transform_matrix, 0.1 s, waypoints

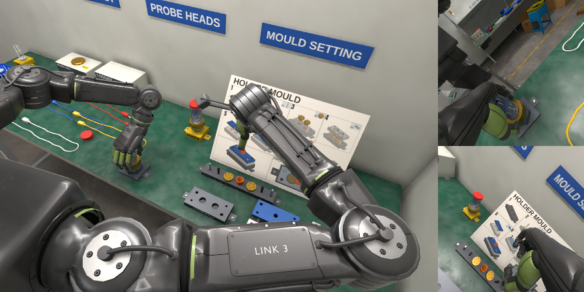R 466 -291 224, 0 0 -100, 100 5 0, 28, tips 16 17 106, 16 76 108, 6 44 74, -10 41 66, -21 39 59. L 420 66 60, -1 0 -100, 91 -42 -1, 49, tips 15 -18 124, 21 -82 125, 3 -82 125, -13 -75 121, -28 -77 110. Camera -38 -373 738, 65 20 -73, 31 -95 2
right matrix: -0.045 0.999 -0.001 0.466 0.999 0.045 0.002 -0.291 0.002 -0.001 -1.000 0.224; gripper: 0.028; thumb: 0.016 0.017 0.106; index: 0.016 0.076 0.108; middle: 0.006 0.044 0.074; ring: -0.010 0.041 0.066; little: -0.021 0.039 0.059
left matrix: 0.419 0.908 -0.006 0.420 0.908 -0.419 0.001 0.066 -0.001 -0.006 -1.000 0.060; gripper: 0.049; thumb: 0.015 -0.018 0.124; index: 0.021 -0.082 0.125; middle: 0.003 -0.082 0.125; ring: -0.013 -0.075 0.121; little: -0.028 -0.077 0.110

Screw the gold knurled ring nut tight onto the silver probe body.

right matrix: -0.045 0.999 0.000 0.466 0.999 0.045 0.002 -0.291 0.002 0.000 -1.000 0.224; thumb: 0.015 0.017 0.106; index: 0.016 0.077 0.108; little: -0.021 0.040 0.059
left matrix: 0.785 0.620 -0.004 0.420 0.620 -0.785 0.008 0.065 0.002 -0.009 -1.000 0.060; gripper: 0.035; thumb: 0.016 -0.018 0.124; index: 0.021 -0.083 0.125; middle: 0.003 -0.083 0.125
